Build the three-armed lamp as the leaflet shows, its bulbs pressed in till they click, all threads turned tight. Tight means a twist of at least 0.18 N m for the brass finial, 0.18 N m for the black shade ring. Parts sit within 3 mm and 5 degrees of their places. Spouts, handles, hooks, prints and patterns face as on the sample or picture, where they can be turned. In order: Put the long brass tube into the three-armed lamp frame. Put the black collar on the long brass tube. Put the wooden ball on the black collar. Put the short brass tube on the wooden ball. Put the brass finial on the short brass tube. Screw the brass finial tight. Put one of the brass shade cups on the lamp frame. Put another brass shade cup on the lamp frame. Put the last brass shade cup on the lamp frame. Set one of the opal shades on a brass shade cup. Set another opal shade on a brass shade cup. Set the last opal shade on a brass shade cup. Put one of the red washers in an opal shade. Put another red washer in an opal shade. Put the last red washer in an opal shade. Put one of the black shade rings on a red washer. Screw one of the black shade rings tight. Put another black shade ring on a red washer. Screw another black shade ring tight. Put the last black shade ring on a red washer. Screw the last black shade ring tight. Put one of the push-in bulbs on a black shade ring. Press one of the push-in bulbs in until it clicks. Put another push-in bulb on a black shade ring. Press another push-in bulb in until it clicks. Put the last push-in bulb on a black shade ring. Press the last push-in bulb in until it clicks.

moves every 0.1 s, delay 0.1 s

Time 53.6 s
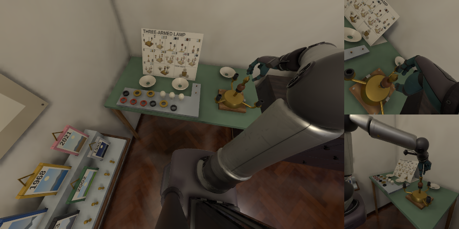C559 R603603372497599514483485597030t515524624i524569626m506569625r490540565l478539557e554528279

R509488489514500501500
R506493493l501500501
hold
hold
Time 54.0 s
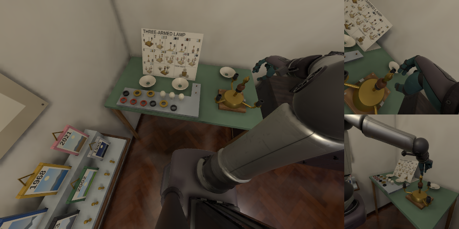C559 R606599370495596529483471594030t515524624i524569626m506569625r490540566l479539559e553528275

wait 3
R499500499
R498500499
R498500499500500501500
R499499499
hold
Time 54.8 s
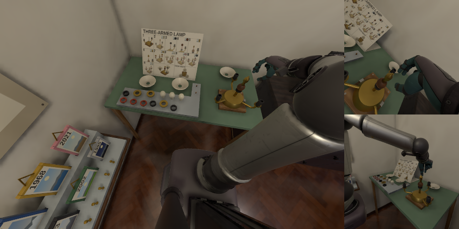C559 R605599369495596529483471594030t515524624i524569626m506569625r490540566l479539559e553528275

hold
hold
Rt501500500i500501500
Rt515506500i501513501m501505501r500500501
Rt539524493i502539496m501526504r499500517l500498505
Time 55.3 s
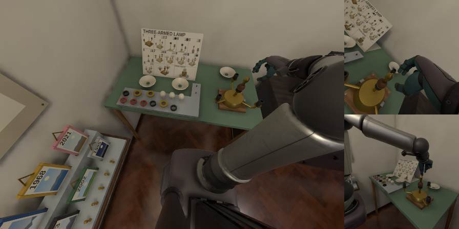C559 R605599369495596529483471594030t515524624i524570626m506569625r490540566l479539559e553528275

Rt550544477i502558484m500557496r496526548l497507529
Rt537558462i501555475m498571480r491578547l487540544
Rt504560455m498551479r493598518l479577525
Rt491539469i500515488r496576487l481572501
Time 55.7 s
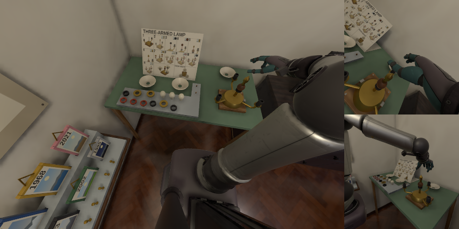C559 R605599369495596529483471594044t571574597i526631609m506635618r484587622l471557599e553528275

Rt492515488i500507494m499510491r500532482l494541487
Rt500498502i497493507m499497502r501509492l500514489
Rt497485511i491462524m499456518r501483510l502498501
Rt487473513i491430527m500409503r504430513l506463513
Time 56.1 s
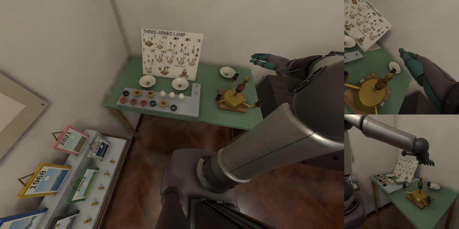C559 R605599369495596529483471594027t563598578i524636606m504646609r483640603l460617590e553528275

Rt474461507i495424514m502406466r507404480l515427496
Rt467458495i499451502m502441453r506424454l516430468
Rt475470493i501472496m502482468r504468452l506459460
Rt485483494i500490497m501497490l504490474
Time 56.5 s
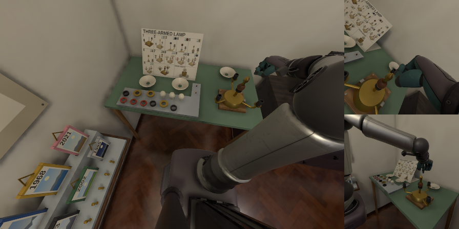C559 R605599369495596529483471594000t532556585i517557627m506545583r490541581l472541578e553528275

Rt494495498i500493498m500499494r500500492l504500492
R500502499t497497498i500496499m500500495l502500495
R500512498l501501496
R500523498i500499500
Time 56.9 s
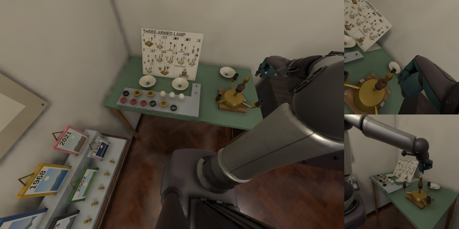C559 R605599369495596529483471594000t522545581i517548625m506543575r490540567l478538561e553528275

R500532498
R499533499
R489524500
R478512503
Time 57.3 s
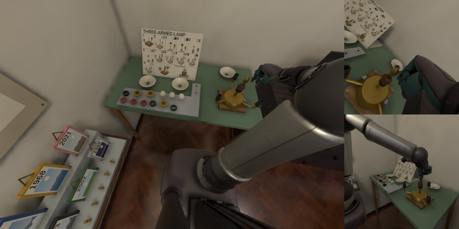C559 R605609369494596529483471594000t522544581i517547624m506544575r490540567l477539559e556528278

R474503506
R477500510
R483500519i500503501
R490499526i499503501
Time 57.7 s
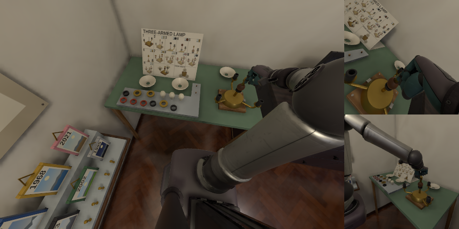C559 R598611371495596529483471594000t522543580i518543623m506544575r490540567l477539559e554528277

R505499521i499507502
R521500509500501499500i499507502
R525500496i499503501
R525499487i499503501
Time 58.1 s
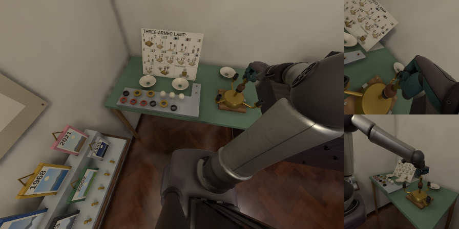C559 R599611377495596528483471594000t522544580i517549625m506544574r490540567l477539559e556529280

R519499477
R511499472
R494500478i501492498
R479500490i501493498
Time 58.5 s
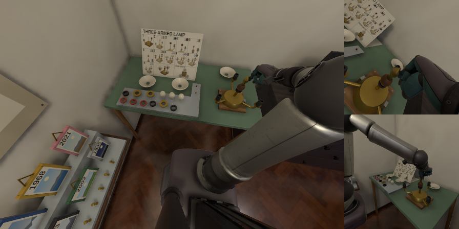C559 R605611371495596529484471594000t522544580i517552626m506544574r490540567l477539559e557529279

R475500503
R477500510
R483499519i499503501
R490499525
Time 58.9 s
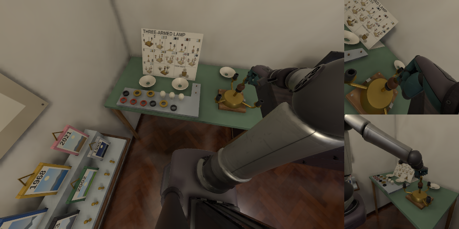C559 R598612371496596529484471594000t522544580i518542622m506544574r490540567l477539559e554528277

R505499521
R520500509i499506502
R525500496
R524500488
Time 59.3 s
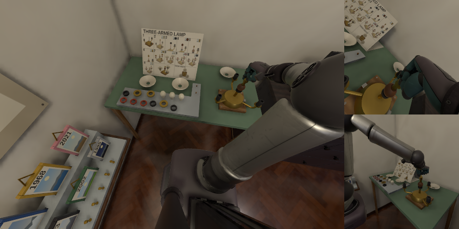C559 R599612377495596528483471594000t522544580i517550625m506544574r490540567l477539559e556529280

R518499478
R511499472
R494500477
R479500489i501494498
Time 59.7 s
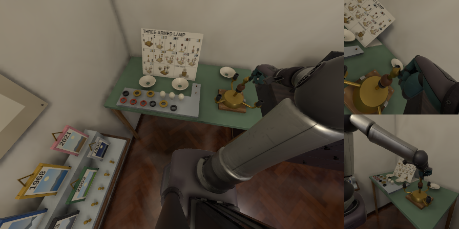C559 R605612371495596529484471594000t522544580i517550625m506544574r490540567l477539559e557529279

R475500502i500499500
R477500511
R482500519i500502501
R490500525i499505502
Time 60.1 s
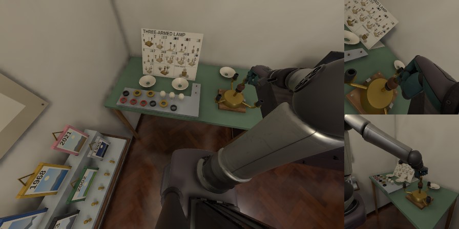C559 R598612372496596529484471594000t522544580i518541622m506544574r490540567l477539559e554528277

R505500520i499507503
R520500509i499506502
R525500497i499503501
R524499488
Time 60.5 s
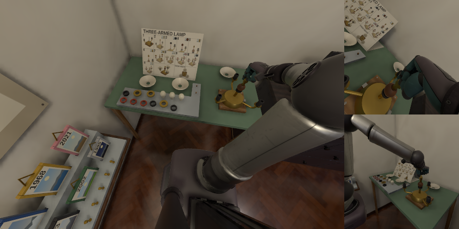C559 R599612377495596528483471594000t522544580i517549625m506544574r490540567l477539559e556529280

R519499478
R513499472i500497499
R507500476
R501500486i501494498
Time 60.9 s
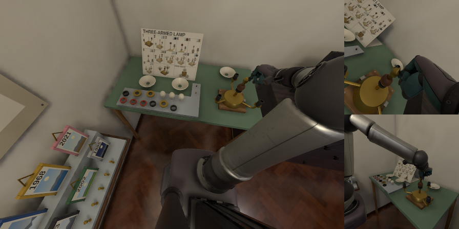C559 R605612371495596529484471594000t522544580i517551625m506544574r490540567l477539559e558529279

hold
Ri500501500
Ri500502501
Ri500502501
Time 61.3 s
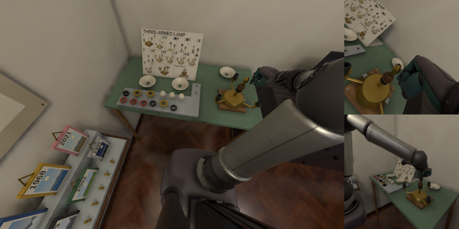C559 R606612369496596529484471594000t522544580i518546624m506544574r490540567l477539559e557529278

R494499499
R482499501
R475500504
R475500508
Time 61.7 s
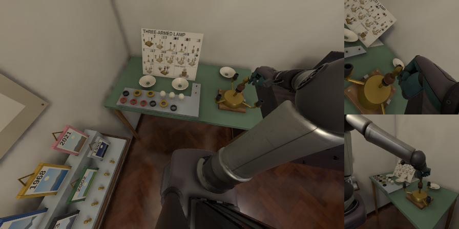C559 R602612369495596529484471594000t522544580i518547624m506544574r490540567l477539559e556529278

R480500515i499503501
R486499524
R497499524i499506502
R514499515i499507502
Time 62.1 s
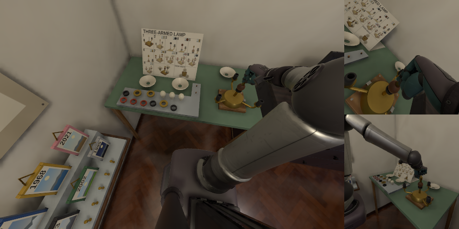C559 R596612375495596529484471594000t522544580i518544623m506544574r490540567l477539559e554528277

R524500501i499503501
R525500491i500499500
R520499483
R514500474i501494498
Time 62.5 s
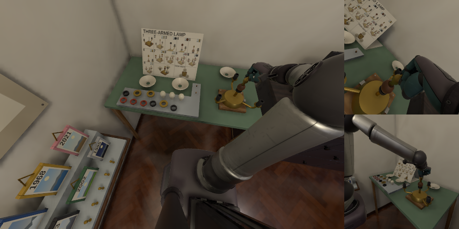C559 R602612376495596529484471594000t522544580i516554626m506544574r490540567l477539559e558529280

R502500474i501492498
R485500483
R476499497
R476500507i500501500
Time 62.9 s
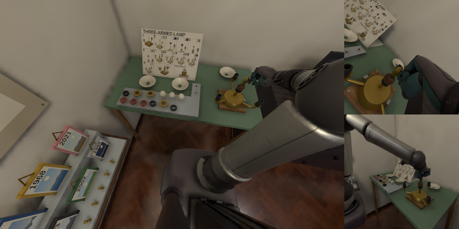C559 R602612370495596529484471594000t522544580i517546624m506544574r490540567l477539559e556529278

R481500514
R486500523i499503501
R496500524
R513500515i499507503
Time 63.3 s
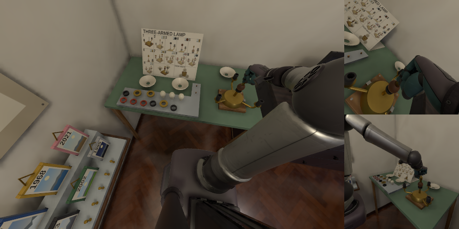C559 R596612375495596529484471594000t522544580i518542622m506544574r490540567l477539559e554528277

R524500502i499505502
R526500492i500502501
R521499483i500501500
R515499474i500497499
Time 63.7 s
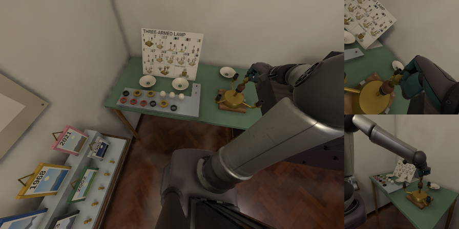C559 R602612376495596529484471594000t522544580i516554626m506544574r490540567l477539559e558529280

R502500473i501493498
R485500482i501495499
R476499497i500498499
R476500507
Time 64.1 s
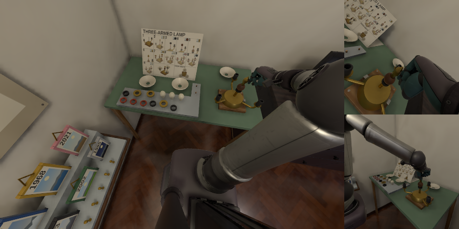C559 R602612370496596529484471594000t522544580i517548624m506544574r490540567l477539559e556529278

R480500515
R486500524i499503501
R497500524
R514500515i499506503
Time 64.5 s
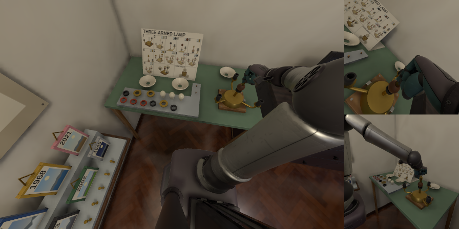C559 R596612375495596529484471594000t522544580i518543622m506544574r490540567l477539559e555528277

R524500501
R525500492i500501501
R520499483i500499500
R515500473
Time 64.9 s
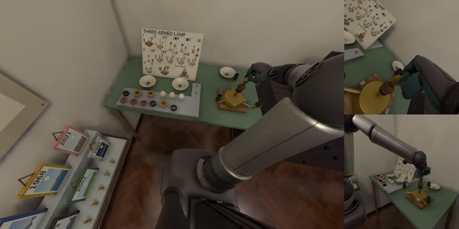C559 R602612376495596529484471594000t522544580i517553626m506544574r490540567l477539559e558529280

R509500472i500496499
R503500480i501491497
hold
Ri500498499
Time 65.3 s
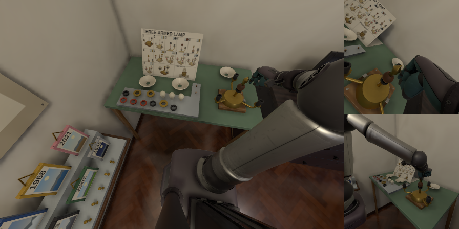C559 R605612369496596529484471594000t522544580i517548625m506544574r490540567l477539559e558529278

hold
hold
R489499500
R478499503
R473499507
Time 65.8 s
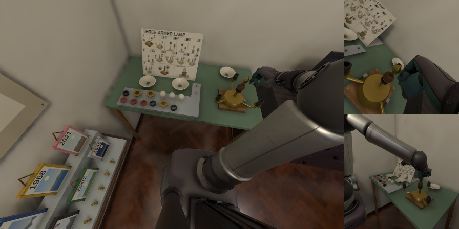C559 R605612369495596529484471594000t522544580i517548624m506544574r490540567l477539559e557529278

R477499511i499504501
R482500520i499504502
R490500526
R505500520i499507503
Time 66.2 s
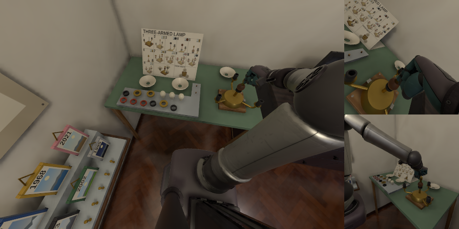C559 R597612372495596529484471594000t522544580i518542622m506544574r490540567l477539559e555528277

R521500509i499506502
R525500496i500501500e509504510
R523500488i500501500
R518500477
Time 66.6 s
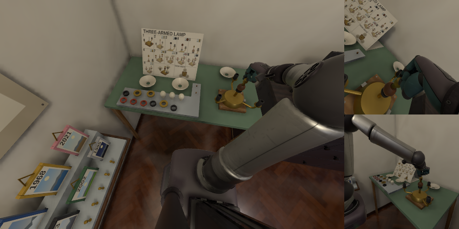C559 R600612377495596529483471594000t522544580i517551625m506544574r490540567l477539559e558529280

R511500471i501494498
R494500476i501493498
R479500489i500496499
R475500503i500501500
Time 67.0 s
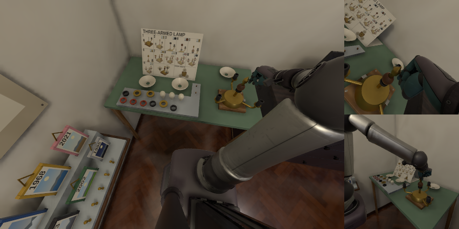C559 R604612370495596529484471594000t522544580i518546624m506544574r490540567l477539559e557529279

R478500511
R484499519i499503501
R490500524i499507503
R505500520i498509504
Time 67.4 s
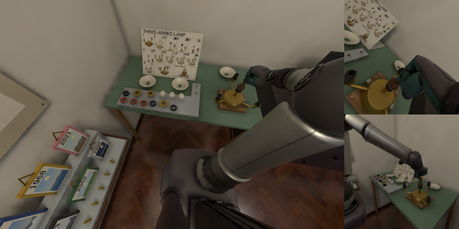C559 R597612373495596529484471594000t522544580i519540621m506544574r490540567l477539559e554528277

R521500509i499508503
R526500496i500502500
R523499487i500499500
R517499478i500498499
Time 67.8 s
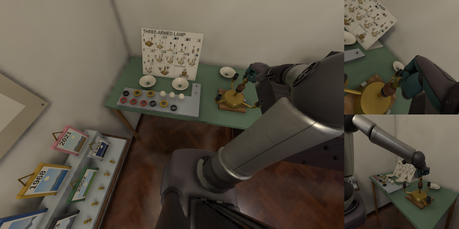C559 R601613377495596528484471594000t522544580i517553626m506544574r490540567l477539559e557529281

R509499473i500495499
R494499478i501493498
R479499490i501494498
R474500502i501496499
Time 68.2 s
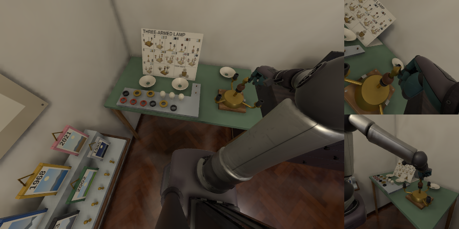C559 R604612370495596529484471594000t522544580i517550625m506544574r490540567l477539559e557529279

R475500511i500501500
R482500520i499503501
R489498526i499504501
R494489522i499506502
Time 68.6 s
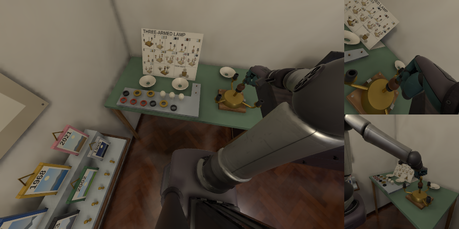C559 R597612372495596529484471594000t521543581i518542623m506544574r490540567l477539559e554528277

R499480513500499500500i499507502
R501479502496498499500
R504483496491496498500i500502501
R507487494486493497500
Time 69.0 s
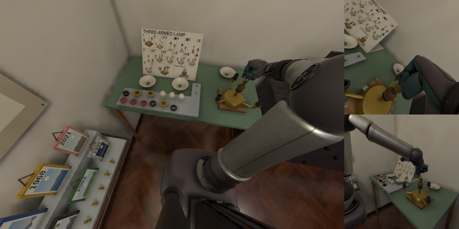C559 R596608378495596527483472594000t522543581i518546624m506544574r490540567l477539559e554528278

R510489492482492496500
R510489492482492496500
R509491493484494496500
R506493495490496497500
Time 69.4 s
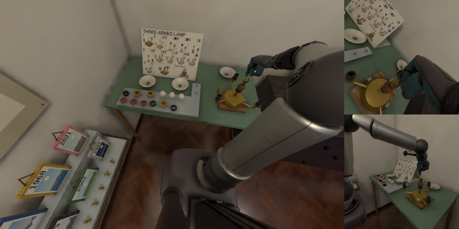C559 R598604375498600509474491596000t522544580i518547624m506544574r490540567l477539559e555529281

hold
hold
R500499498499500500500
hold
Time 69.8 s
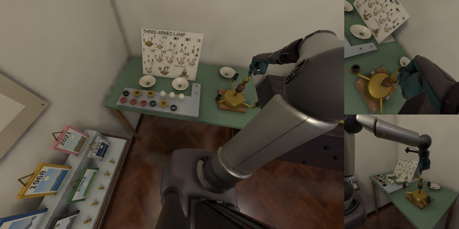C559 R600602374500600500470500595000t522544580i518547624m506544574r490540567l477539559e556530283

hold
hold
Rt499501502i499503501
Rt499499517i499518504m499501511
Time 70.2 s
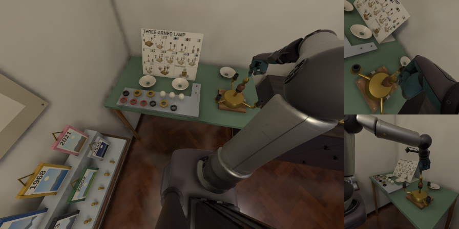C559 R600602374500600499470501596000t522544580i518548624m506544574r490540567l477539559e556530284

Rt496481538i501536504m499512533l501500500
Rt495458541i504548500m499541547
Rt495447525i505542496m501555537
Rt498462507i503528495m501545519l501500500
